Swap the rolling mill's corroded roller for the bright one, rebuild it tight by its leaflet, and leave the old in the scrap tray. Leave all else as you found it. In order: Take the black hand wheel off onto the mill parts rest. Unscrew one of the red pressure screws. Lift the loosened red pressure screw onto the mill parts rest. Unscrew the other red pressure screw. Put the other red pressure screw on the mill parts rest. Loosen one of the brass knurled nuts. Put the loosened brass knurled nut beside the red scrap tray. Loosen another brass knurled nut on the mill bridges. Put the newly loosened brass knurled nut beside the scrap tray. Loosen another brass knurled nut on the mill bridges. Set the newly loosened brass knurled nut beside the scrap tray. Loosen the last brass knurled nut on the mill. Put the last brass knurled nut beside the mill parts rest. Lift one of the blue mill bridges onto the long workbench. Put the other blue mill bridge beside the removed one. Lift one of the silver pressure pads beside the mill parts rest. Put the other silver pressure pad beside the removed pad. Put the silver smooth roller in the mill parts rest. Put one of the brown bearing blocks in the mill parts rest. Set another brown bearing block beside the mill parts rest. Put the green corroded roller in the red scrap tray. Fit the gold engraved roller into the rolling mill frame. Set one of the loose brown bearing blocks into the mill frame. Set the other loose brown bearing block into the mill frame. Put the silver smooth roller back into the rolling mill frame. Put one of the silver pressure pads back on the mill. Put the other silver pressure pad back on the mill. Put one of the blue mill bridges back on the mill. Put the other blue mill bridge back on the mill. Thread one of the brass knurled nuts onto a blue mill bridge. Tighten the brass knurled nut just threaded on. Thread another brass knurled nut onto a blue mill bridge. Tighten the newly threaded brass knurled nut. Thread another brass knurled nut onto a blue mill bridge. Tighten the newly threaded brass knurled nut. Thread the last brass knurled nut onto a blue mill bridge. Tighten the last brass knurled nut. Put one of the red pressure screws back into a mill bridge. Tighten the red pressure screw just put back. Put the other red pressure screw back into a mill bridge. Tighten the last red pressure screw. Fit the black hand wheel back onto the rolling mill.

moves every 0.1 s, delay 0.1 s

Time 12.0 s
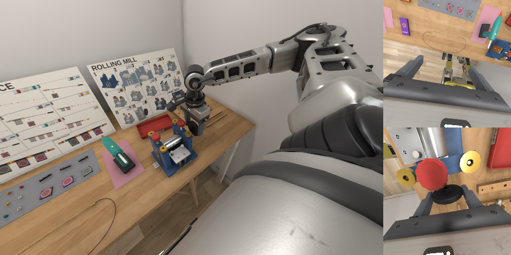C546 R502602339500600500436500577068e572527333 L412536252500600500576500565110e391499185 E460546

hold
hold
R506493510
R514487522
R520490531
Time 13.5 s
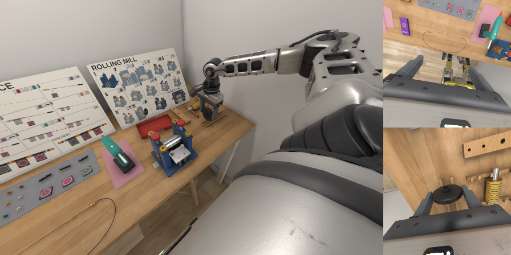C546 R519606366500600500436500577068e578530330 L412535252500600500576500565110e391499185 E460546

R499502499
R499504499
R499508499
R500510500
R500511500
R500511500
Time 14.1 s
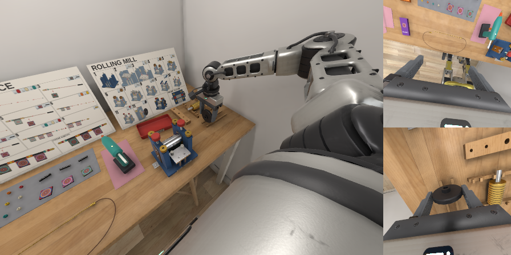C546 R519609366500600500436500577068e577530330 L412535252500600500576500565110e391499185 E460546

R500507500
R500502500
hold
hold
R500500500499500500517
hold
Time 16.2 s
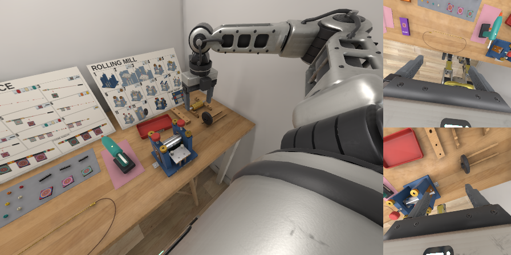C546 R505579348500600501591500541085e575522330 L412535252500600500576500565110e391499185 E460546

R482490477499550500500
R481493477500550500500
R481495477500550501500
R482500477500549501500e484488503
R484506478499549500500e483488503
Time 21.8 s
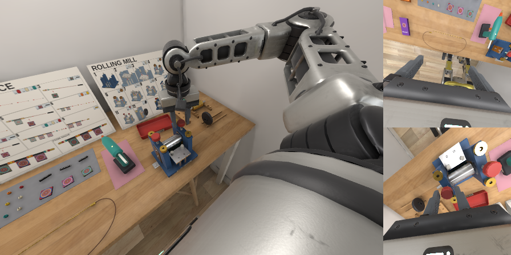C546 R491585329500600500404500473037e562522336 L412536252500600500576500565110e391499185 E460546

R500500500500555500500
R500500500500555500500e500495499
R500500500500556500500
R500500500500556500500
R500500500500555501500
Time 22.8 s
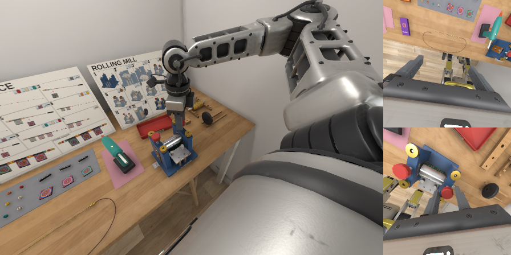C546 R491585329500600500524500597037e562519335 L412535252500600500576500565110e391499185 E460546

R500500500500556500500
R500500500500556500500
R500500500500555500500
R500500500500555500500e500495499
R500500500500555500500
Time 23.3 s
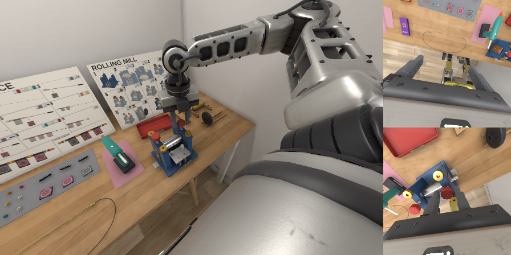C546 R491585329500600500596500528037e561518335 L412535252500600500576500565110e391499185 E460546

R500500500500555500500
R500500500500556500500
R500500500500556500500e500496499
R500500500500552500500
R500500500500532500500
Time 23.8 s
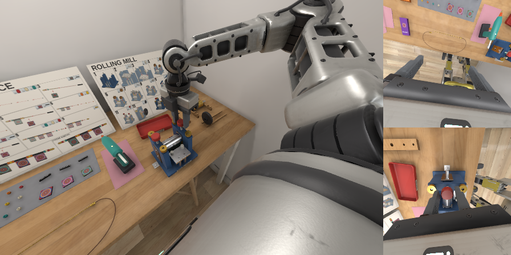C546 R491585329500600500565500424037e561515334 L412535252500600500576500565110e391499185 E460546

R500500500500511500500
hold
hold
R500500500500477500464
R500500500500454500500e500500500
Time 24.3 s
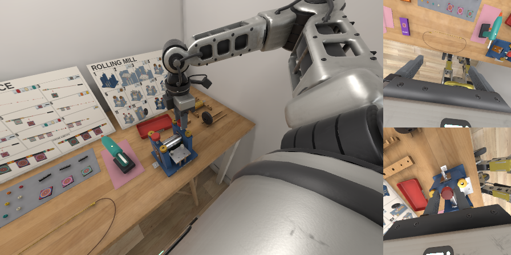C546 R491585329500600500550500413037e561515334 L412535252500600500576500565110e391499185 E460546

R500500500500445500500
R500500500500444500500
R500500500500444500500
R500500500500445500500e500503501
R500500500500445500500
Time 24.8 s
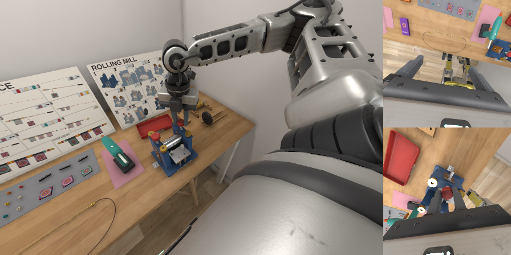C546 R491584329500600500600500492027e561517335 L412535252500600500576500565110e391499185 E460546

R500500500500444500500
R500500500500444500500e500501500
R500500500500445500500
R500500500500445500500
R501500500500444500500e500501500
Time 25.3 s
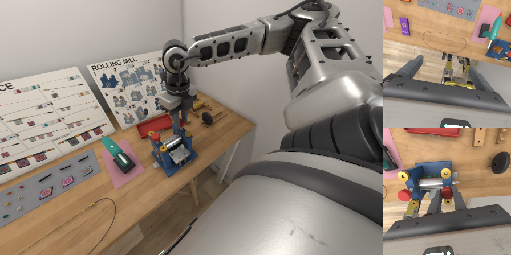C546 R491585329500600500549500587027e562519335 L412536252500600500576500565110e391499185 E460546

R501500500500444500500
R500500500501445500500
R500500500500445500500
R500500500500444500500e500501500
R500500500501444500500
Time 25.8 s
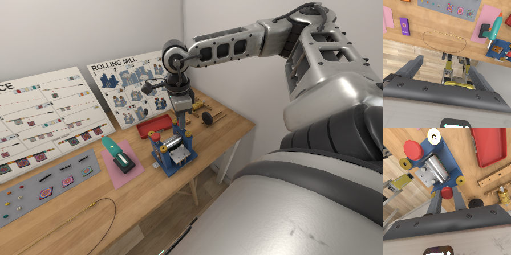C546 R490585329500600500458500591027e562520335 L412536252500600500576500565110e391499185 E460546

R500500500501445500500
R500500500500445500500e500500500
R500500501500444500500
R500500500500444500500
R500500500500445500500
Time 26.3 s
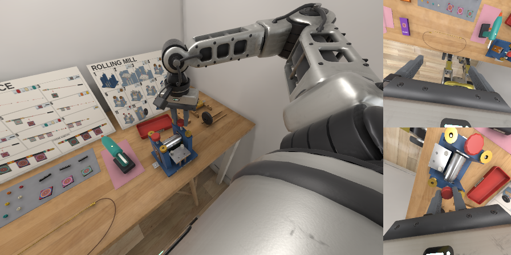C546 R491584329500600500400500509027e562520336 L412535252500600500576500565110e391499185 E460546

R500500500500445500500e501500500
R500500500500444500500
R500500500500444500500
R500500500500448500500
R500500500500468500500
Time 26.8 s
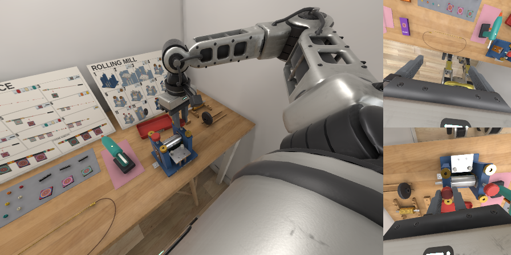C546 R491584329500600500442500419027e562522336 L412535252500600500576500565110e391499185 E460546

R500500500500489500500
R500500500500498500500
hold
hold
R500500500500523500510e500495499
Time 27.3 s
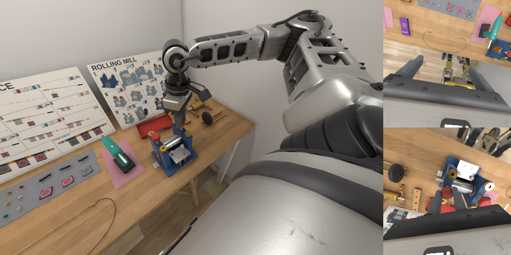C546 R491584329500600500468500405027e562523336 L412535252500600500576500565110e391499185 E460546

R500500500500547500500
R500500500500555500500
R500500500500555500500
R500500501500556500500e500497500
R500500501500556500500
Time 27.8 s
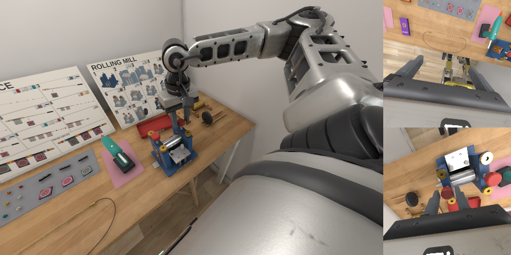C546 R491584329500600500412500453037e562521336 L412535252500600500576500565110e391499185 E460546

R500500500500555500500
R500500500500555500500e500496499
R500500500500555500500
R500500500500556500500
R500500500500556500500
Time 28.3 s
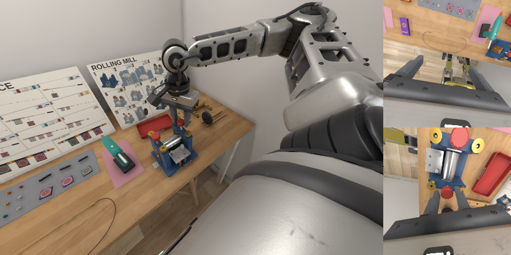C546 R491584329501600500415501553037e562520335 L412535252500600500576500565110e391499185 E460546

R500500500501555500500e500498500
R500500500500555500500
R500500500500556501500e500496499
R500500500500556500500
R500500499500555500500
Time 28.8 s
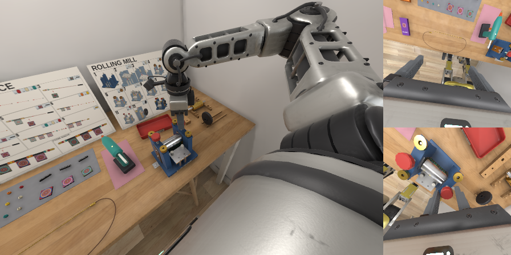C546 R491585329500600500504500600037e562519335 L412536252500600500576500565110e391499185 E460546

R500500500500555500500e500497499
R500500500500555500500
R500499500500556500500
R500500500500556500500e500495499
R500500500500555500500
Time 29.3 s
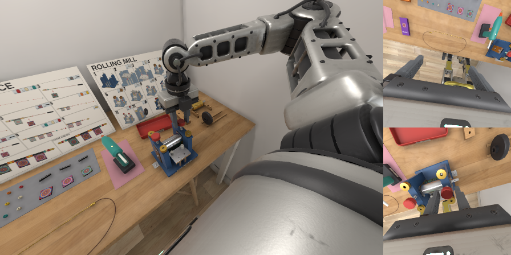C546 R491584329500600500593500538037e562517335 L412535252500600500576500565110e391499185 E460546

R499500500500555500500
R500500500500555500500
R500500500500555500500e499496499
R500500500500556500500
R500500500500552500500
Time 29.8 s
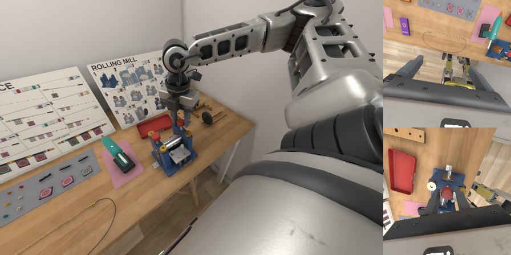C546 R491584329500600500585500448037e561516334 L412535252500600500576500565110e391499185 E460546

R500500500500532500500
R500500500500511500500
hold
R500500500500500500500
hold
R500500500500496500464
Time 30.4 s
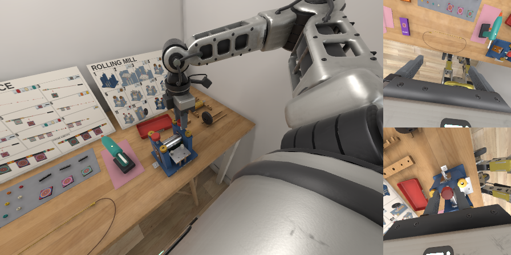C546 R491584329500600500550500413037e561515334 L412535252500600500576500565110e391499185 E460546

R500500500500477500500
R500500500500456500500e500500500
R500500500500446500500
R500500500500445500500
R500500500500445500500
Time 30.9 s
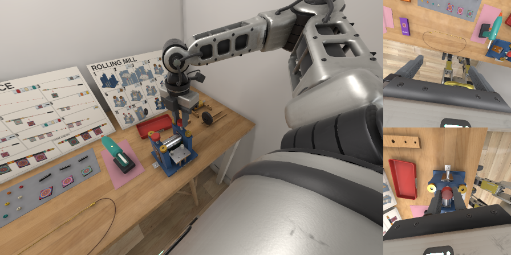C546 R491584329500600500588500452027e561516335 L412535252500600500576500565110e391499185 E460546

R500500500500444500500e500500500
R500500500500444500500
R500500500500445499500
R500500500500445500500
R500500500500444500500
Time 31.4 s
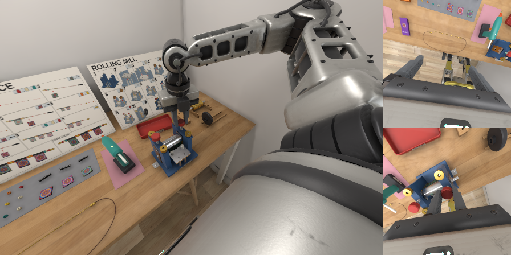C546 R490584329500600500586500551027e561518335 L412535252500600500576500565110e391499185 E460546

R500500500501444500500e500500500
R501500500501445500500
R500500500501445500500
R501500500500444500500
R500500500501444500500e500500500
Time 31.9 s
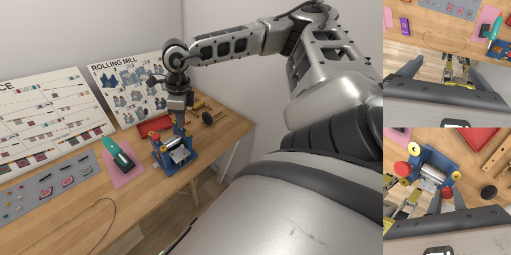C546 R491584329500600500499500600027e562519335 L412535252500600500576500565110e391499185 E460546

R500500500501445500500
R500500500500445500500
R500500500500444500500
R500500500501444500500e501500500
R500500501501445500500
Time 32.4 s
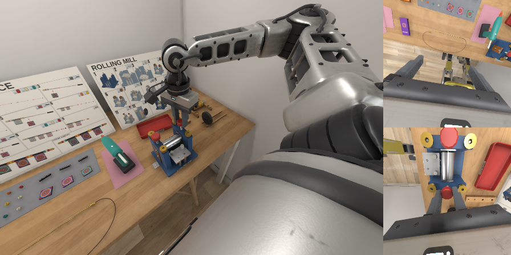C546 R490584329500600500413500549027e562521336 L412535252500600500576500565110e391499185 E460546

R500500501500445500500
R500500501500444500500
R500500500500444500500e501500500
R500500500500445500500
R500500500500445500500
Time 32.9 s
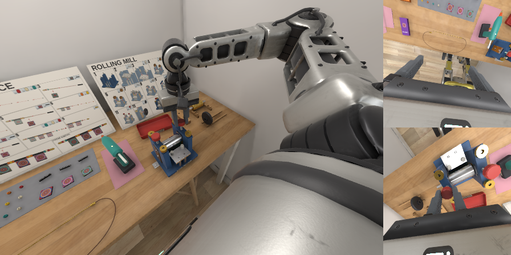C546 R491584329500600500414500449027e562521336 L412535252500600500576500565110e391499185 E460546

R500500500500448500500
R500500500500467500500e500499500
R500500500500488500500
hold
hold
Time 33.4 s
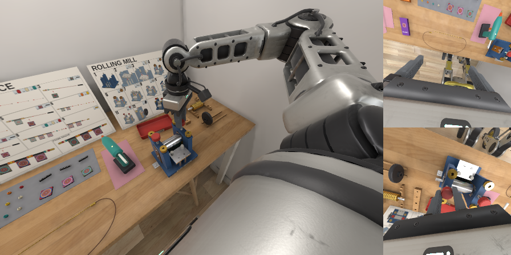C546 R491584329500600500468500405027e562522336 L412536252500600500576500565110e391499185 E460546

R500500500500523500510
R500500500500547500500
R500500500500555500500e500496499
R500500500500555500500
R500500500500556500500
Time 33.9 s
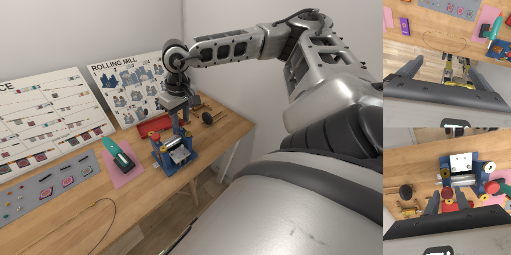C546 R491584329500600500423500436037e562521336 L412535252500600500576500565110e391499185 E460546

R500500500500556500500
R500500501500555500500e500497500
R500500500500555500500
R500500500500556501500
R500500500500556500500e500496499
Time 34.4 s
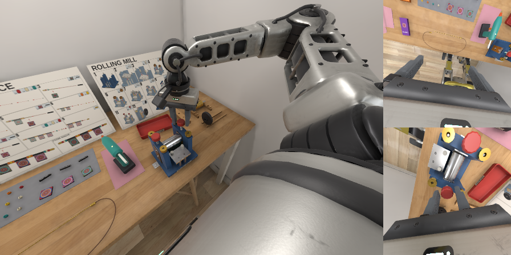C546 R491584329500600500406500534037e562521336 L412536252500600500576500565110e391499185 E460546

R500500500500555500500
R500500500500555500500
R500500500500555500500
R500500500500556500500e500497500
R500500500500556500500
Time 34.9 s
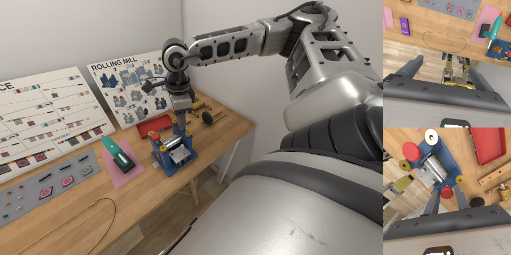C546 R491584329500600500482500598037e562519335 L412535252500600500576500565110e391499185 E460546

R500500500500555500500
R500500500500555500500e500496499
R500500500500556500500
R500500500500556500500
R500500500500555500500e500496499
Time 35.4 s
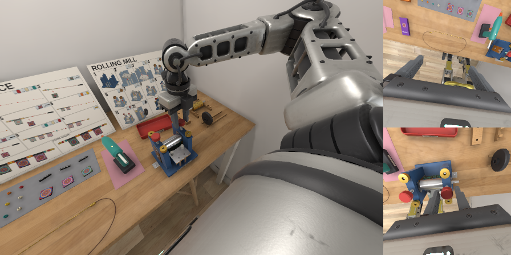C546 R491584329500600500576500564037e562518335 L412536252500600500576500565110e391499185 E460546

R500500500500555500500
R500500500500555500500
R500500500500555500500
R500500500500556500500e499495499
R500500500500556500500
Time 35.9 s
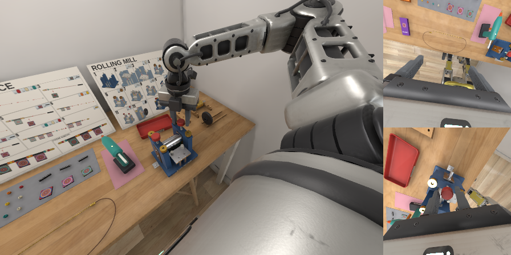C546 R491584329500600500594500467037e562517335 L412535252500600500576500565110e391499185 E460546

R500500499500551500500
R500500499500532500500
R500500500500512500500
hold
hold
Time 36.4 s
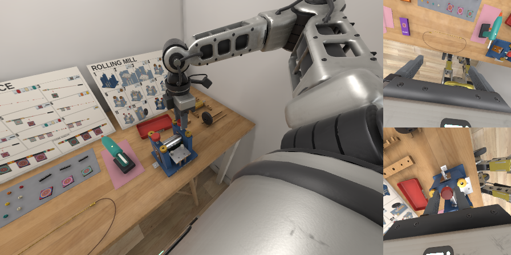C546 R491584329500600500550500413037e561515334 L412535252500600500576500565110e391499185 E460546

R500500500500476500464e499500500
R500500500500453500500
R500500500500445500500
R500500500500445500500e500501500
R500500500500444500500
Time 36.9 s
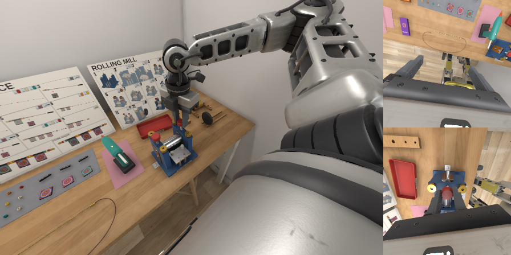C546 R491584329500600500588500452027e562517335 L412536252500600500576500565110e391499185 E460546

R500500500500444500500
R500500500500445500500
R500500500500445500500e500500500
R500500500500444500500
R500500500501444500500
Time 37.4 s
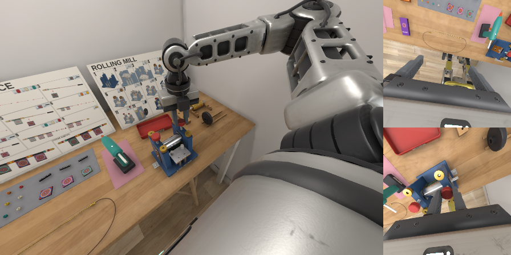C546 R490584329500600499586500551027e562517335 L412535252500600500576500565110e391499185 E460546

R501500500500445500500
R501500500500445500500e500500500
R501500500501444500500
R501500500501444500500
R501500500500445500500
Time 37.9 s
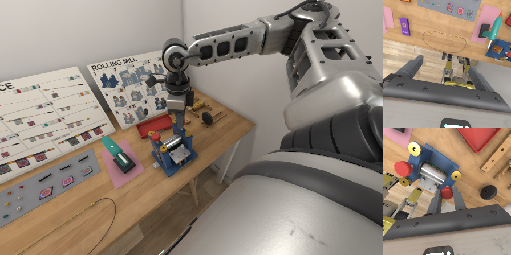C546 R491584329500600500498500600027e562519335 L412535252500600500576500565110e391499185 E460546

R501500500501445500500
R501500500501445500500e500500500
R501500501500444500500
R500500501501444500500
R500500501501445500500
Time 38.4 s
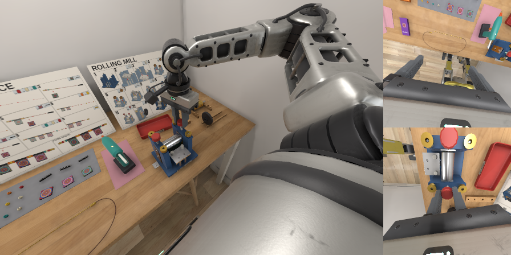C546 R491584329500600500413500549027e562520336 L412536252500600500576500565110e391499185 E460546

R500500501500445500500e501500500
R500500501500444500500
R500500501501444500500
R500500501501445500500
R500500501500445500500e501501500
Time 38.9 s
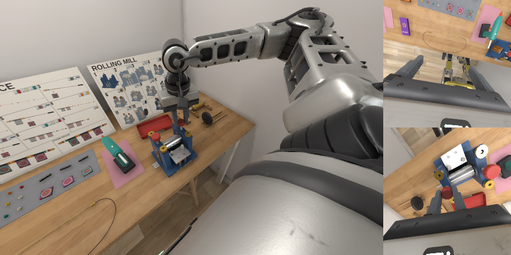C546 R491584329500600500414500449027e562522336 L412536252500600500576500565110e391499185 E460546

R500500501500448500500
R500500500500467500500
hold
R500500500500498500500
hold
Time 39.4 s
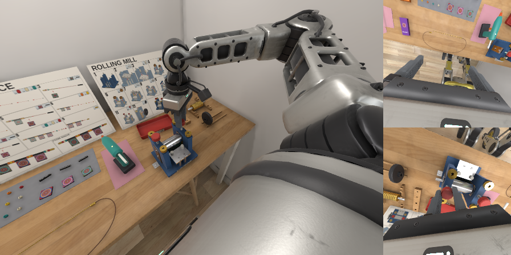C546 R491584329500600500467500406027e562523336 L412536252500600500576500565110e391499185 E460546

hold
R500500500500523500510
R500500500500547500500e500495499
R500500500500555500500
R499499500500555500500
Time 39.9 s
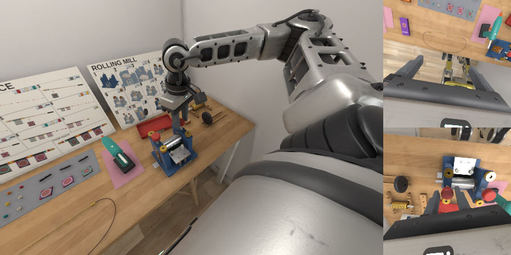C546 R491584329500600500438500422037e562522336 L412535252500600500576500565110e391499185 E460546

R500500500500555500500
R500500500500556500500e500498500
R500500500500556500500
R500500500500555500500e500495499
R500501500500555500500
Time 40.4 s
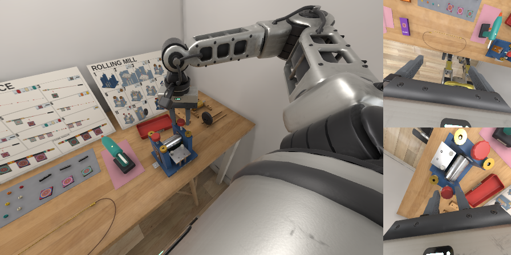C546 R491584329500600500401500514037e562521336 L412535252500600500576500565110e391499185 E460546

R500500500500556500500
R500500500500556500500
R500500500500555500500e500495499
R500500500500555500500
R500499500501556500500
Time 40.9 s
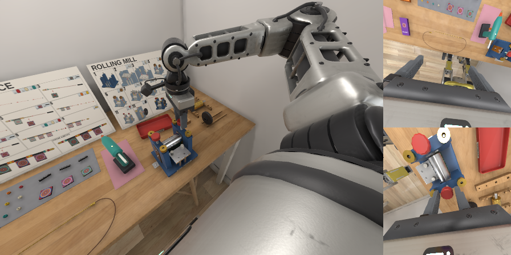C546 R491584329501600500462501593037e562519335 L412535252500600500576500565110e391499185 E460546

R500500500500556500500
R500500500500555500500
R500500500500555500500e500495499
R500500500500555500500
R500500500500555500500
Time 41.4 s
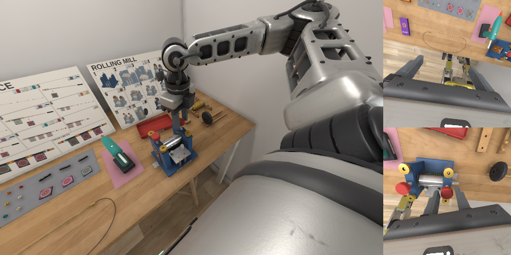C546 R491584329500600499561500579037e562518335 L412535252500600500576500565110e391499185 E460546

R500500500500556500500
R500500500500556500500e500495499
R500500500500555500500
R500500500500555500500
R500500500500556500500
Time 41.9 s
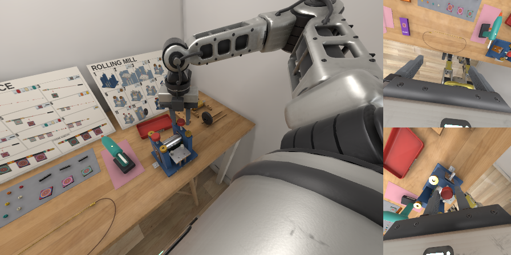C546 R491584329500600500599500487037e562516335 L412535252500600500576500565110e391499185 E460546

R500500500500556500500e499495499
R500500500500551500500
R500500500500532500500
hold
R500500500500502500500
